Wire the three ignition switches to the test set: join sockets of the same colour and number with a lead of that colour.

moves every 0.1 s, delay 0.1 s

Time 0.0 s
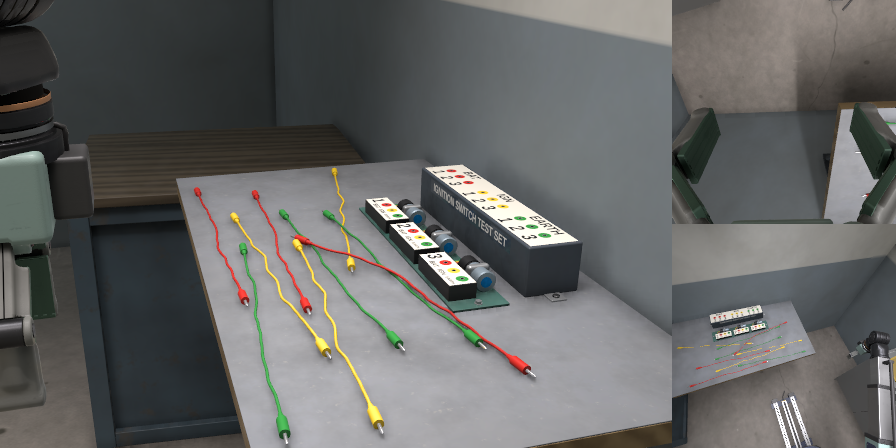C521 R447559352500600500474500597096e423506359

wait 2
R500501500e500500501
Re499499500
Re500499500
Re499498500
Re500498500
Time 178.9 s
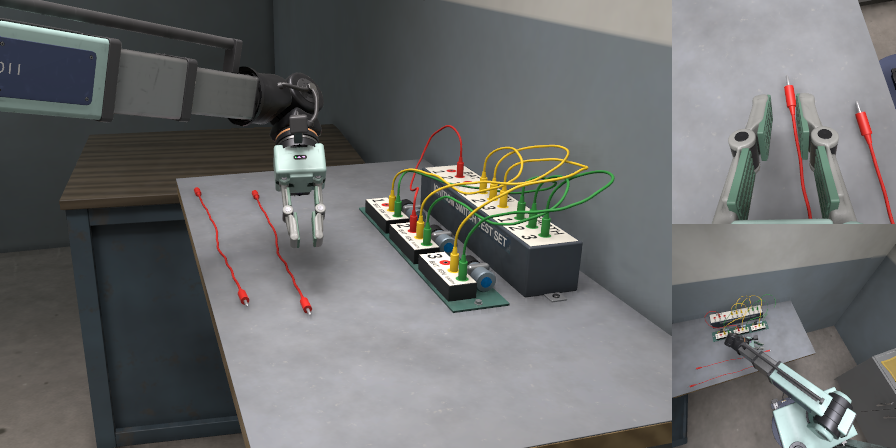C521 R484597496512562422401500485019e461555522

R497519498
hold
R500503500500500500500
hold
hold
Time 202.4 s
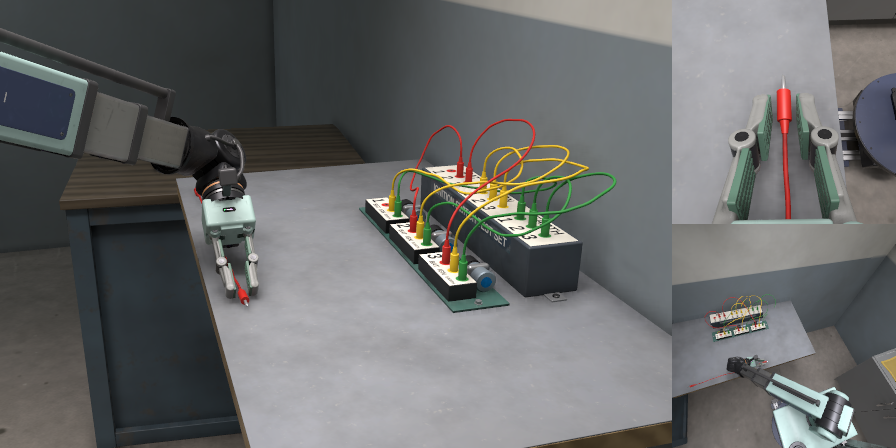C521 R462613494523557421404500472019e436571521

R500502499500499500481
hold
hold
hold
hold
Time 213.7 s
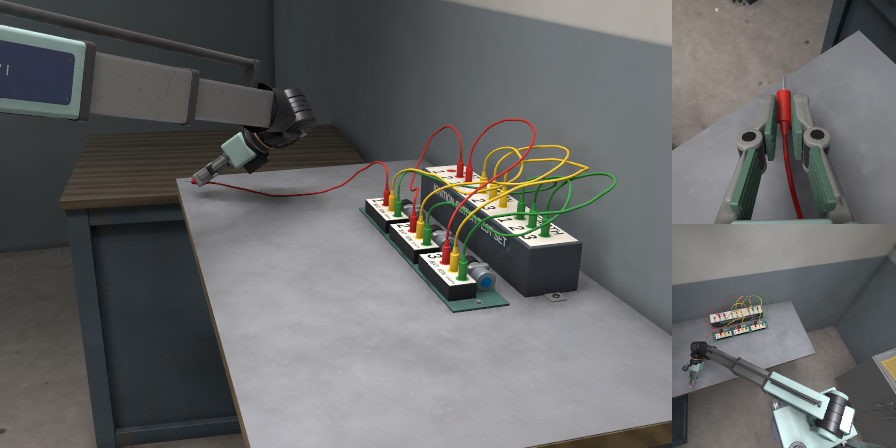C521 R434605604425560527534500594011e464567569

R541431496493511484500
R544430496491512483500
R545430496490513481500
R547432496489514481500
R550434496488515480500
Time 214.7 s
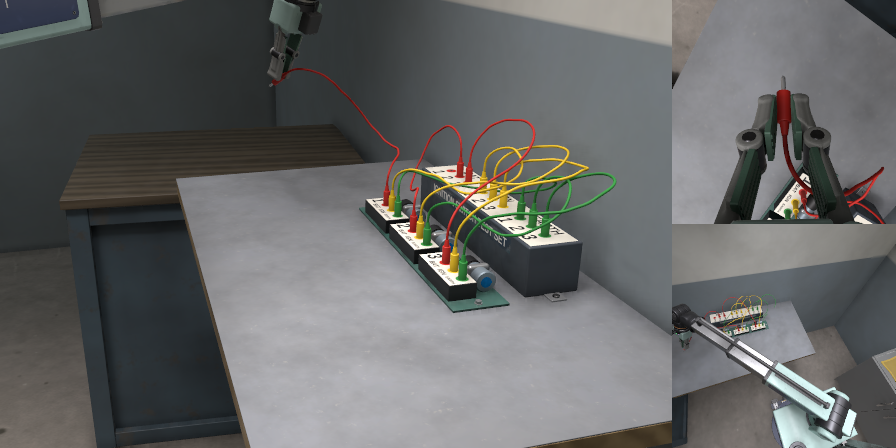C521 R474555601475594521566501575011e473506568

R576479495481517481500
R578487495480517482500
R580493495479516483500
R581497495479516485500
R582499496479516486500
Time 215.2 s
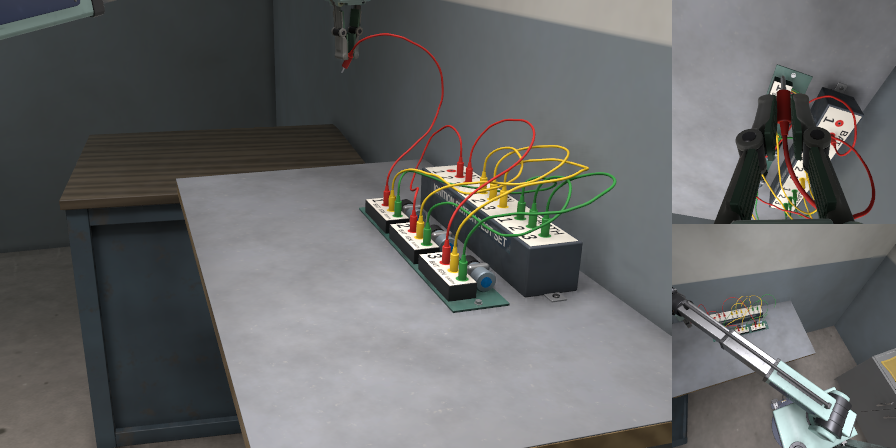C521 R504548599501600498581500558011e487494579

R582501496479515487500
R582504496479515488500
R580512494479514490500
R575523493480514491500
R558542492481512492500
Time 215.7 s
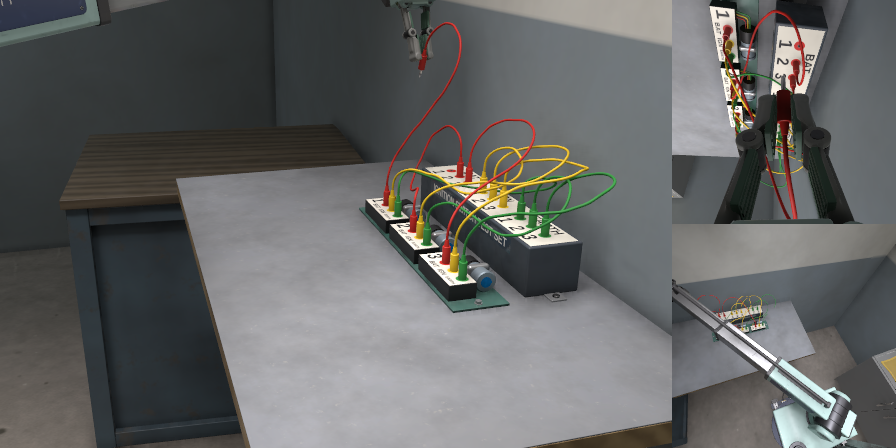C521 R537549597514594468592500540011e510497595

R538560490482511493500
R518572488485509495500
R505574485489507496500
R497564479
R493551474497502499500
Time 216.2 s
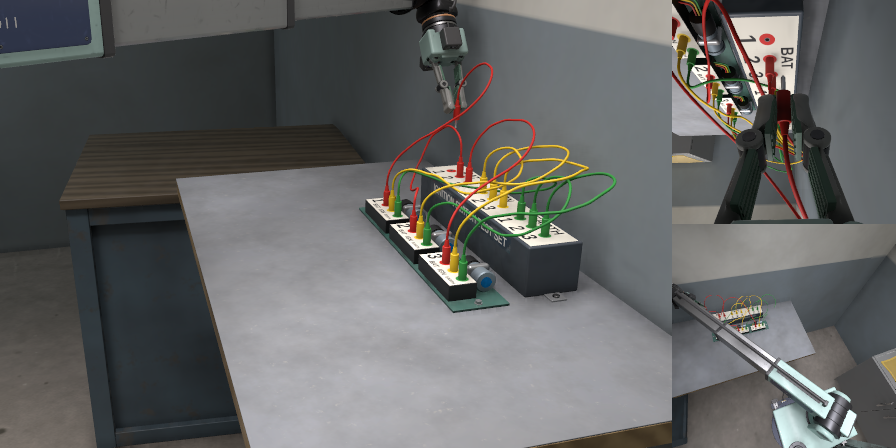C521 R549574593515583447596500527011e525523604

R492537476
R494526483
R496517491
hold
hold
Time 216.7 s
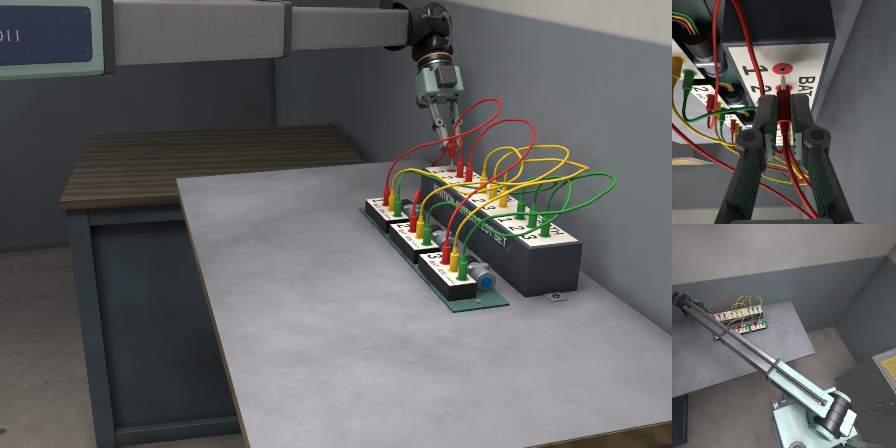C521 R547587585515582445597500526011e522538598

hold
hold
R501503500
R501506499500500499500
R501509499
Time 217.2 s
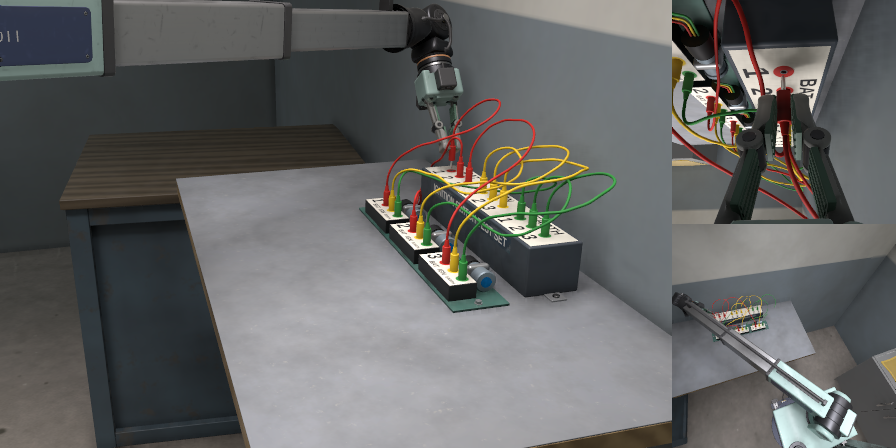C521 R547587585515582445597500526011e522538598

R500509499
R500506500
hold
hold
R500509500
R500516500
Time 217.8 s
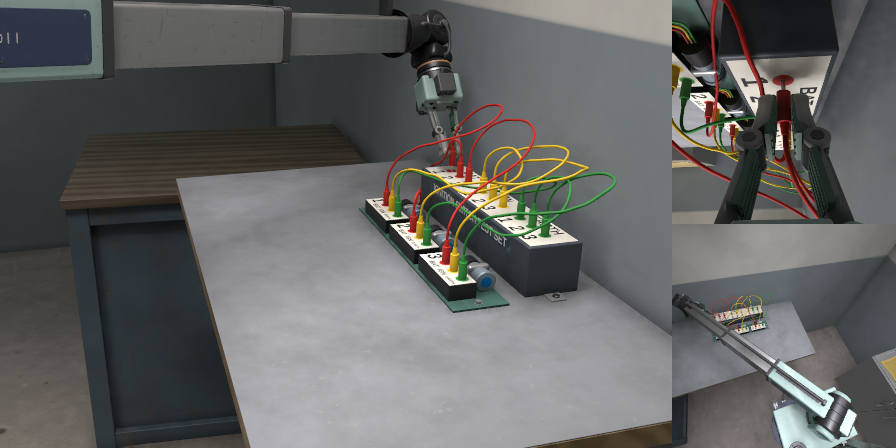C521 R547589585515582445597499526011e522541598

R500521500
R500520500
R500519500
R500514500
R501509500
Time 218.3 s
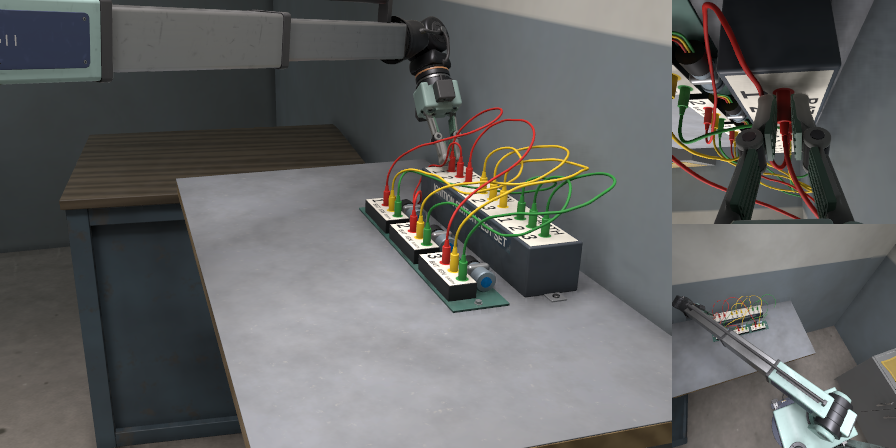C521 R547592585516581444597498526011e522544598

R501503500
R501500499
R500498499
hold
hold
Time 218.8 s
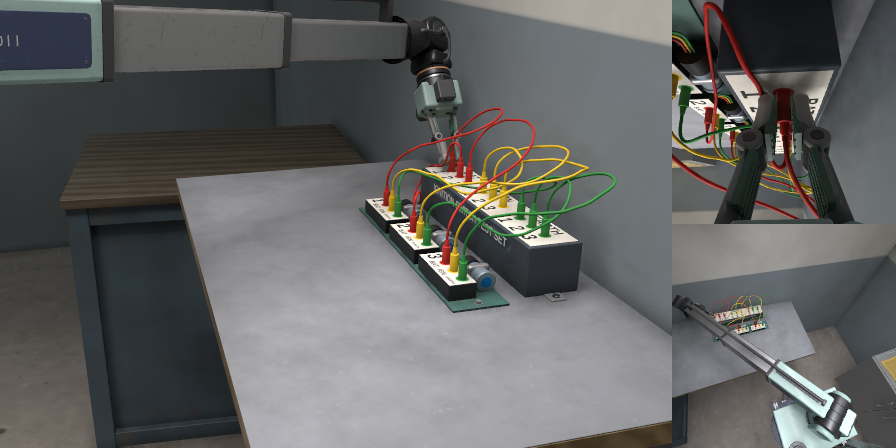C521 R547592585515582445597499525011e522543598

R500498500
R500497500
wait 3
R500498500500500500510
R500499500500500500508
hold
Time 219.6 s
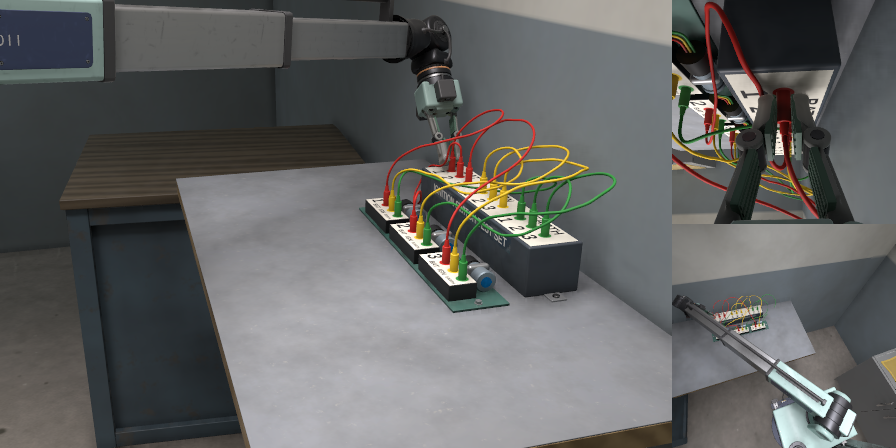C521 R547592585515582445597499525012e522543597

R500500500
R500492500
R500480500
R500463500
R500453500
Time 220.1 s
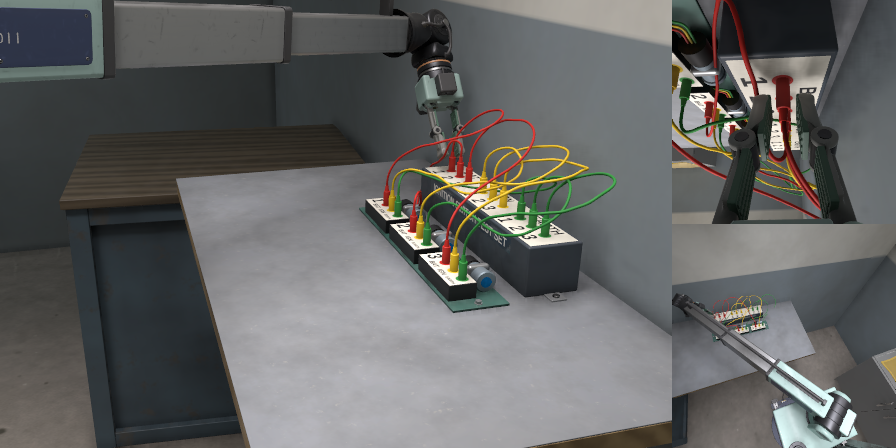C521 R547588585515582446597499526019e522540597

R500449500
R500452500
R500462500
R500472500
R500483500
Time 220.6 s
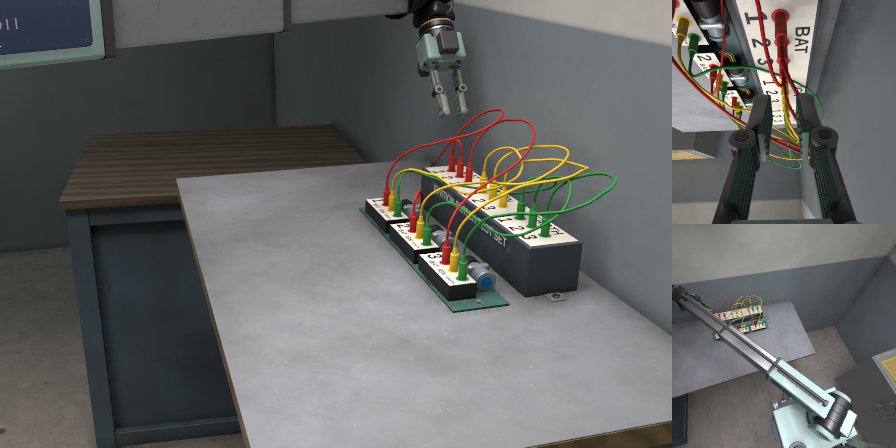C521 R547570585515583446597499526019e522524597

hold
hold
R500500500
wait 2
R498490499
R493478498501499500500
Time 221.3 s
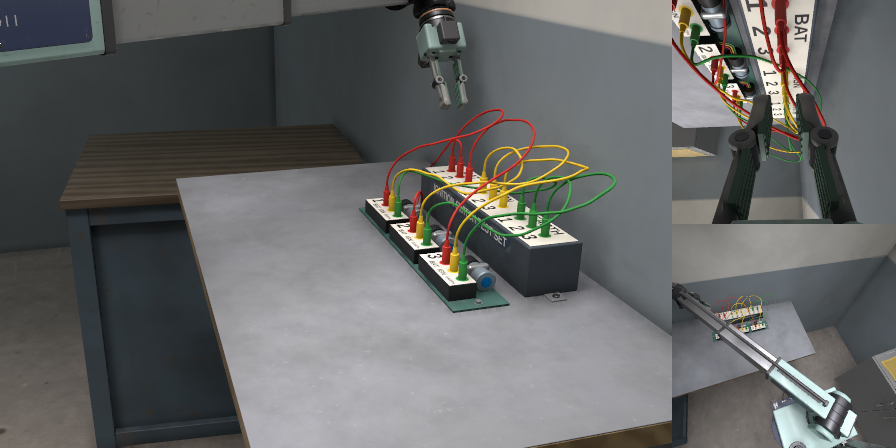C521 R547567585515582445597499525019e522520597

R479465495503494500500
R463461491506489502500
R446468487509482503500
R434480484511477505500
R428492483512474507500
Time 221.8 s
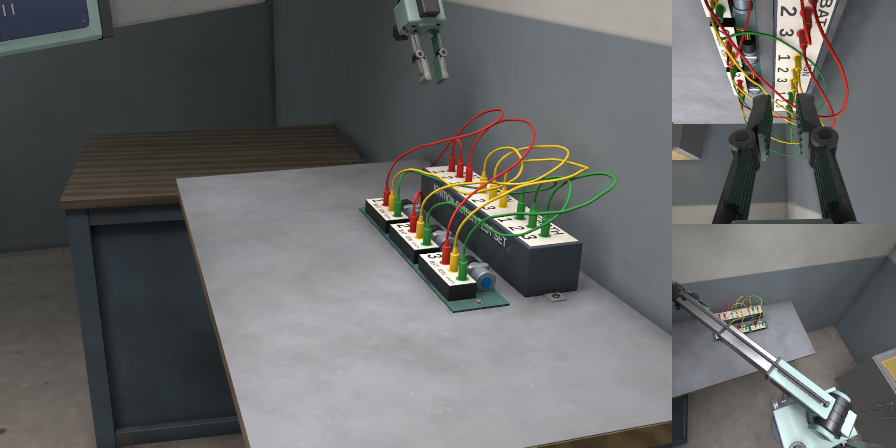C521 R535555582520586454593499538019e511508591

R425499482513472509540
R425503482513471510540
R426503482512471511540
R427503483511472511535
R429503484509475510500
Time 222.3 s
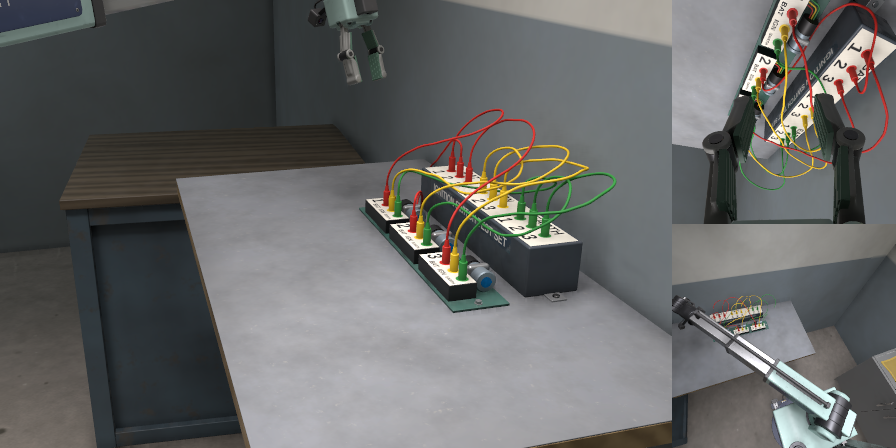C521 R505554575522595478571500570058e480503570

R436502485507479509500
R445501487505484507500
R458500491503490505500
R470500494502494503500
R482500496
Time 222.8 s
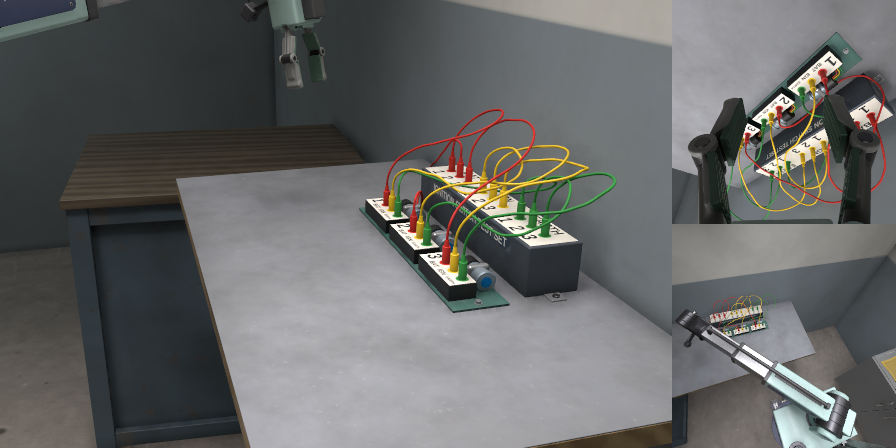C521 R482555570516598491551500586060e460502555

hold
R497500499500500501500
hold
hold
hold
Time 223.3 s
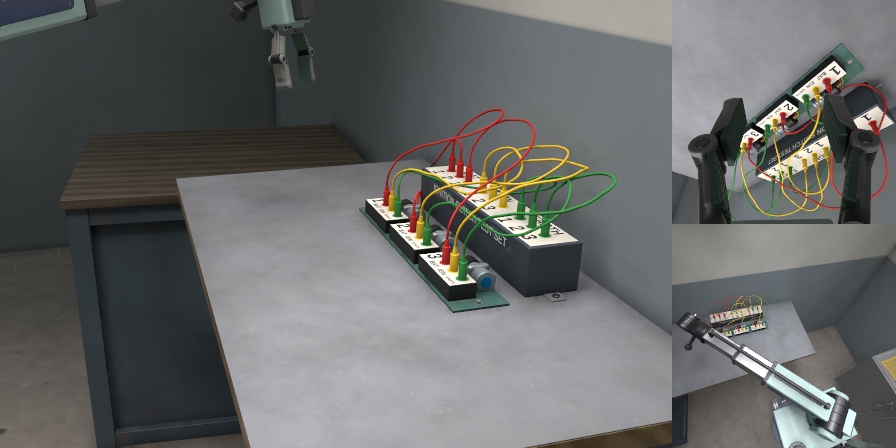C521 R479555569515599491550500587060e457502553

hold
hold
hold
hold
hold
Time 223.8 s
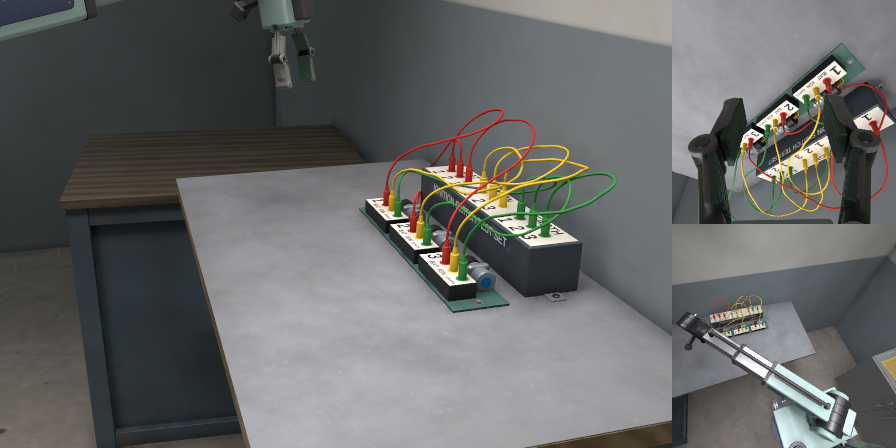C521 R479555569515599491550500586060e457502553

hold
hold
hold
hold
hold
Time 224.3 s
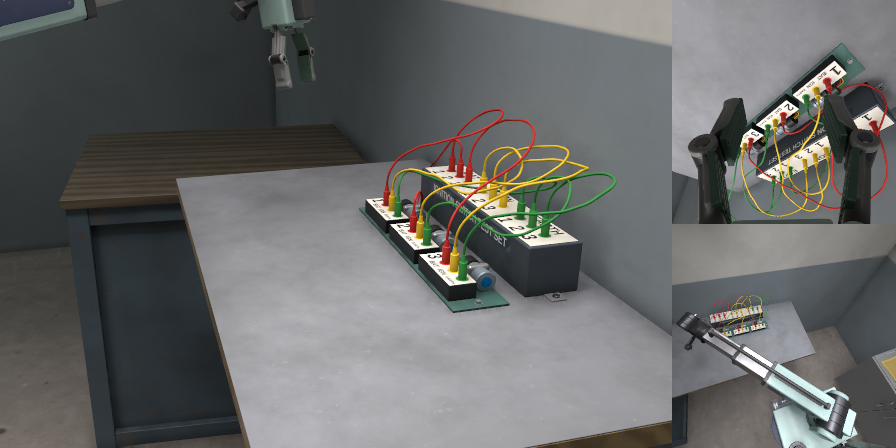C521 R479555569515599491550500586060e457502553

done
